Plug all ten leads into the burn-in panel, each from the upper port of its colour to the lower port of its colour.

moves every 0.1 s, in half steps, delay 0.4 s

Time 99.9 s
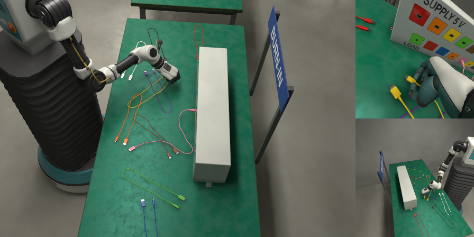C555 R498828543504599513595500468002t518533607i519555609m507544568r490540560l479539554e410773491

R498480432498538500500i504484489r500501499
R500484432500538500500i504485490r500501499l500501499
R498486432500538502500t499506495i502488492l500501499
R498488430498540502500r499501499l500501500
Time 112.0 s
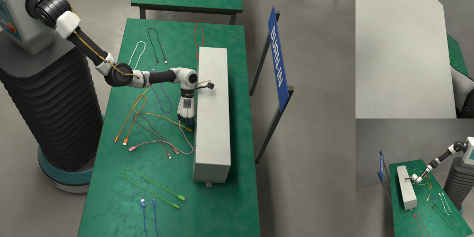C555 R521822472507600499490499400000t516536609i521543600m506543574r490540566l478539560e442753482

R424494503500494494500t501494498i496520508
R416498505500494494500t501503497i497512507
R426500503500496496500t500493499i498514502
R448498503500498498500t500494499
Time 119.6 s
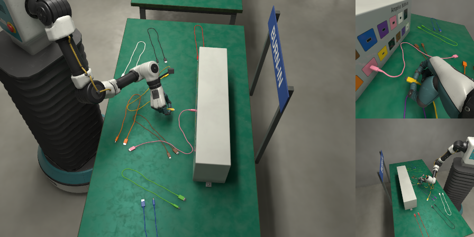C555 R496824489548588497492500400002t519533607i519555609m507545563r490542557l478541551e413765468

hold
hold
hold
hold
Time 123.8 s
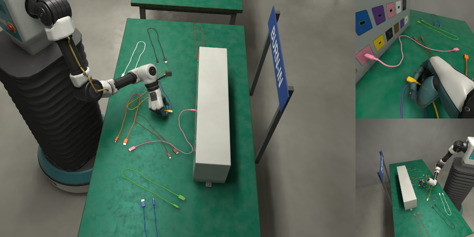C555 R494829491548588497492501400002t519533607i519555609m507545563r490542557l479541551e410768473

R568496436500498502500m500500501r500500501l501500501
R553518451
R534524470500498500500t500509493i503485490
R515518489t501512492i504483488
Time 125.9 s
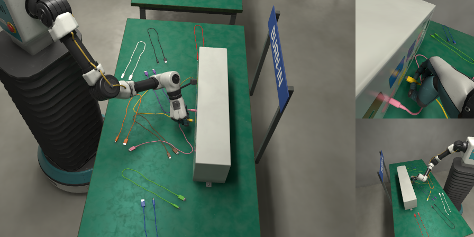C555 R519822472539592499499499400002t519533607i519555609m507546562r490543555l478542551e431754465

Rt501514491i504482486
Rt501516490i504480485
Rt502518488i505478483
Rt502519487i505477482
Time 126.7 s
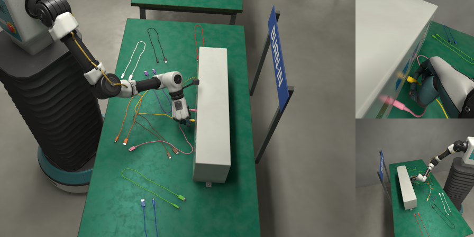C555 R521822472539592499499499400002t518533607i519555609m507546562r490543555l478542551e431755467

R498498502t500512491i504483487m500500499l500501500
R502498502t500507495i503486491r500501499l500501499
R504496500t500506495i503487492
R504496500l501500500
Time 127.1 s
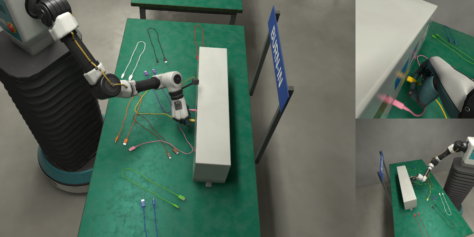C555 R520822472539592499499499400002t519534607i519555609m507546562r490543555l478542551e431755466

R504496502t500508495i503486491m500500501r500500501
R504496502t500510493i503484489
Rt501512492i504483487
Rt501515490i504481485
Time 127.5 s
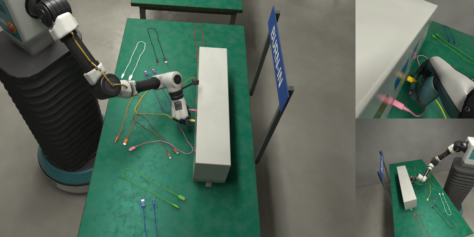C555 R521822472539592499499499400002t518533607i519555609m507546561r490544555l477543550e431755467

Rt501517489i504479483
Rt502519488i505477482
R500496502
R496496502
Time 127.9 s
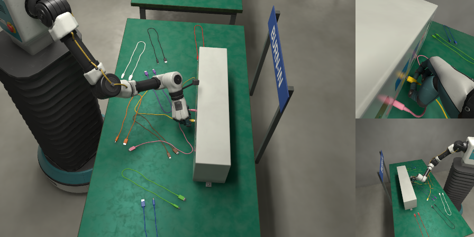C555 R521822472539592499499499400002t518533607i519555609m507546562r490544556l478542550e431755467

R494494502t502519487
R494492504t501516489i505480484
R498492506t501512492i504483488m500500499r500500499
R502494504t500507495i503487491
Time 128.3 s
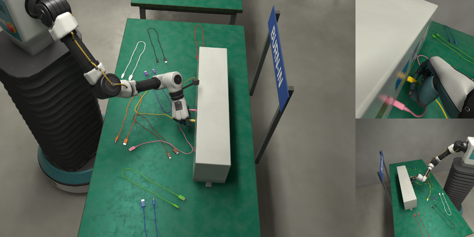C555 R521822472539592499499499400002t518533607i519555609m507546562r490544556l478542550e431755467

R502496502t499506495
R504496502
R504496502m500500501
Rt500507495r500500501
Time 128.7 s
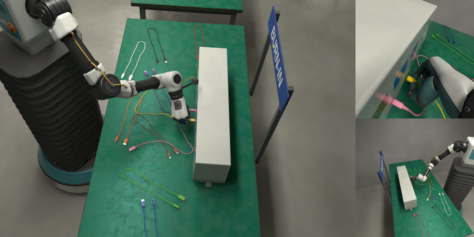C555 R520822472539592499499499400002t519533607i519555609m507546562r490544556l478542550e431754466

Rt500509494i503485490
Rt501512493i504483488
Rt501514491i504481486
Rt502517489i505479483
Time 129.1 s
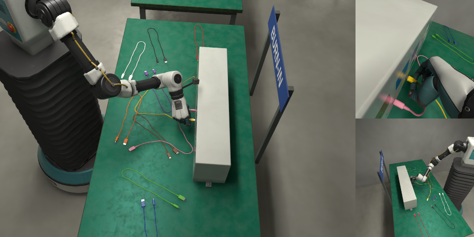C555 R521822472539592499499499400002t518533607i519555609m507546562r490544555l478542550e431755467

R494496502t502522485i506475478
R482496503
R472496502500500504500
R466496504500500508500t501518488i505478482m500500499r499500499
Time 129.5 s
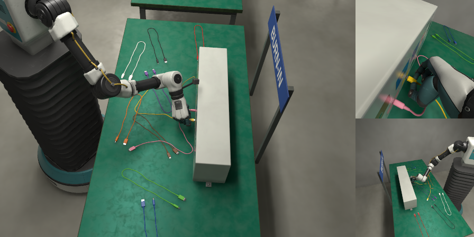C555 R521822472539592499499499400002t518533607i519555609m507546562r490544556l478542550e431755467

R458496503499500514500t500513491i504481486m500500498r499501498l500500499
R450496501501502522500t500509494i503485489
R452496501501502522500t500508494i503485490m499500500r500500499
R464498502501500518500t500510493i503484488m500500501r500500501l500500501
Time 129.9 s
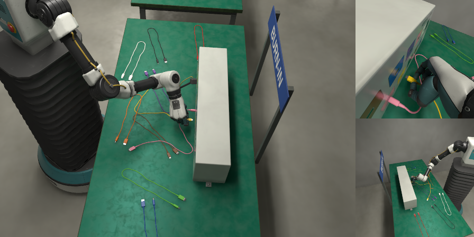C555 R517822473537593499499499400002t519534607i519555609m507546562r490544556l478542550e430754465

R478498503501500510500t500508494i503485490
Rr500500501
hold
R498498502500500502500m500500501
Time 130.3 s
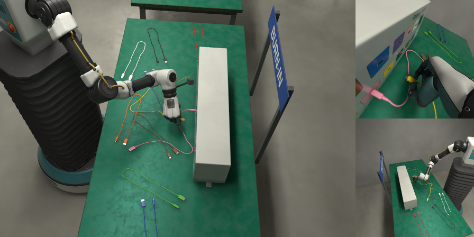C555 R508822473525597499498499400002t518534607i519555609m506546561r490544554l478542549e429751460

hold
hold
R518496501498500496500
R536496500496498494500
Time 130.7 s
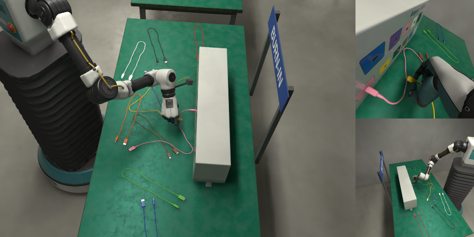C555 R506822473522597499498500400002t519533607i519555609m507546562r490544556l477542550e429750458

R548496501495496492500t500507495i503486491
R548496501495496492500i503487491l501499500
R542496503496498494500
R532496502t500509494i504485489
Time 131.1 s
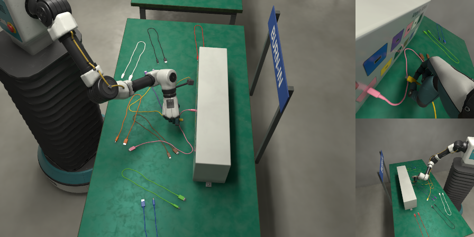C555 R508822473523597499498499400002t519533607i519555609m507546563r490544556l477542550e430751459

R522496501t499506496i503487492
R516496501
R508496500
R504496500
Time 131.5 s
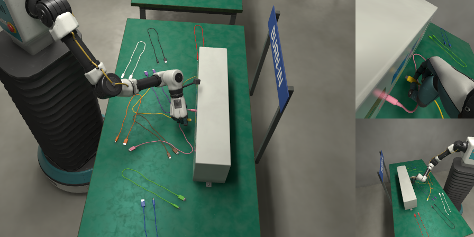C555 R517822472527596497500497400002t519533607i519555609m507546563r490544556l478542550e432754467

R502496500
Rt500508495i503486491
Rt501510494i504484489
Rt501512492i504482487
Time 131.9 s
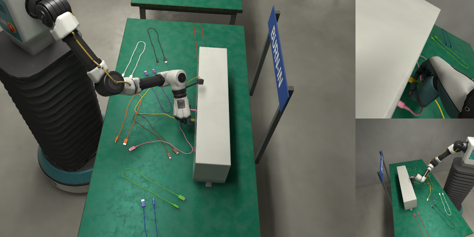C555 R520822472527596497500496400002t518533607i519555609m507546563r490544556l478542550e434755471

Rt502515491i505481485
Rt502518488i505478482
R502496502t503519488
R504496502
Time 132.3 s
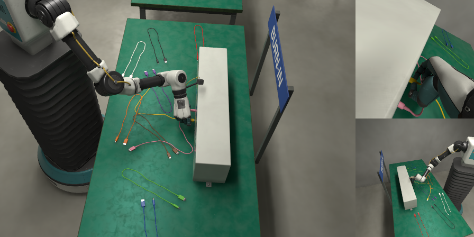C555 R521822472527596496500496400002t517533607i519555609m507546563r490544556l478542550e434755471

Ri505479484
hold
hold
R504496504
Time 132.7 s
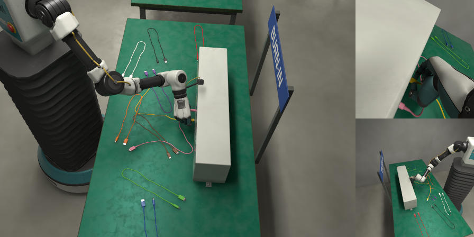C555 R521822472527596496500496400001t517534607i519554608m507546563r490544556l478542550e434755471

hold
R502494506
hold
hold
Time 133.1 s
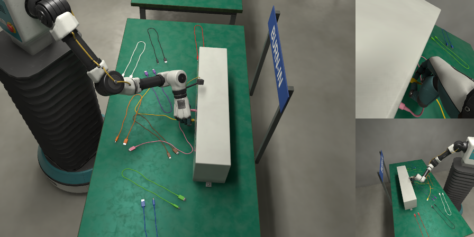C555 R521822472527596496500496400001t517534607i519554608m507546563r490544556l478542550e434755471

R502496504
hold
hold
hold
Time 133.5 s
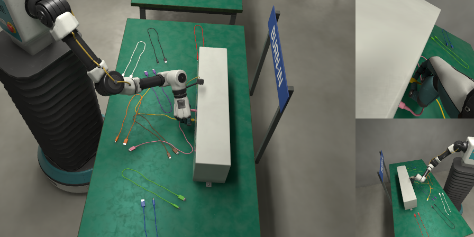C555 R521822472527596496500496400001t517534607i519554608m507546563r490544556l478542550e434755471

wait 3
R502494504
hold
hold
R502494502
R502492504
Rt504519487
hold
hold
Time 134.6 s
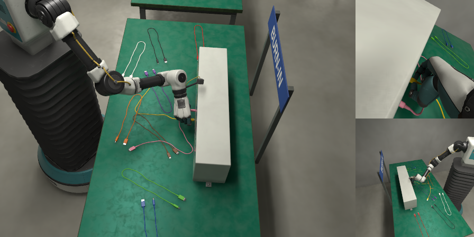C555 R521822472527596496500496400001t517534607i519554608m507546563r490544556l478542550e434755471

R492496502500500498500t504518488i505480485
R482496503500502494500
R474498500503504490500t503515490i504482488
R474500498505506486500t501511493i503486491m500500499r500500499l500501500
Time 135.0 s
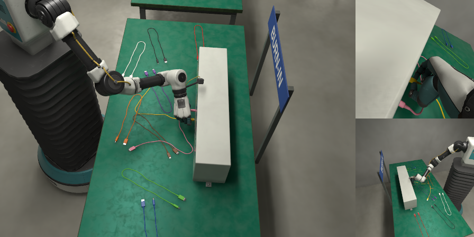C555 R521821473527596496500496400001t517534607i519554608m507546563r490544556l478542550e434755471

R480500497505506486500t500506495i502490494l500501499
R486500497503506488500t500505496l500501500
R492498500l501500500
Ri501489493m500500501
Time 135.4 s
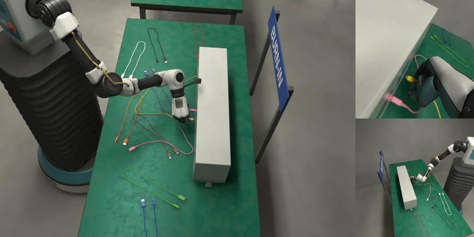C555 R518821473531595497499497400001t519534607i519554608m507546563r490544556l478542550e432755468

hold
hold
R512500503500498502500
R524502503
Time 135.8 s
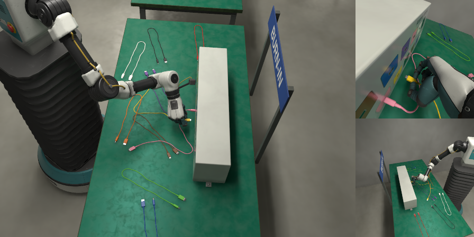C555 R516822472538592498495500400002t520534607i521555608m507546562r490543555l478543550e429754464

R526502504500498502500
R520500503500498502500
R510498503
R504496500
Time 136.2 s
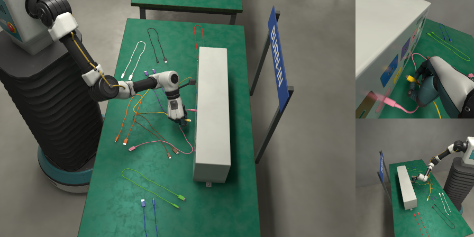C555 R516822472538593498495500400002t520533606i519555608m507546563r490543555l478542550e430754465

Rt499506496i502488493r500500501l500500501
Rt500508495i503486492
R502496502t500510494i503485490
Rt500508495i501486492
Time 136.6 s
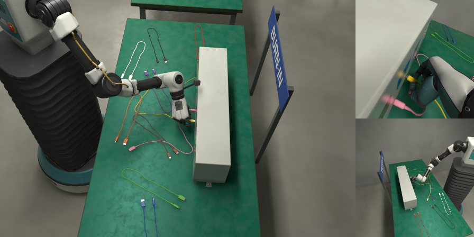C555 R521823472536593498497499400002t520533606i519555608m507546563r490543555l478542550e432755469

Rt500510494i503485491
Rt501512493i504483489
R502494502502498506500t501514491i504482487
R502492502501498512500t501516490i504480486
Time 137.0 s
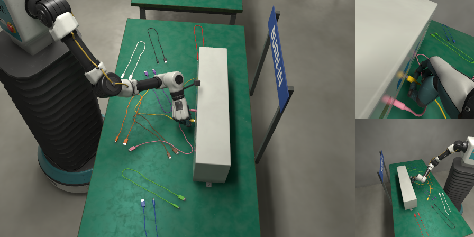C555 R521823472536593498497500400002t519534606i520555608m507546563r490543556l478542551e432755469

R502490502501498516500
R502492502501498518500
R502492504501498518500i504481486
R502490504499500516500
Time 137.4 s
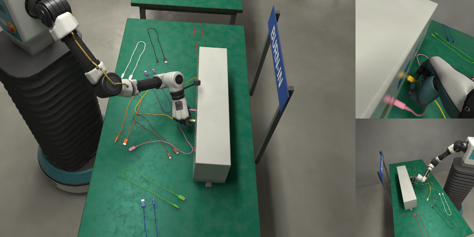C555 R521823472535594499497500400002t519534606i519555608m507546563r490543556l478542551e432755469

R502492504499500510500
hold
hold
R502494502500500504500
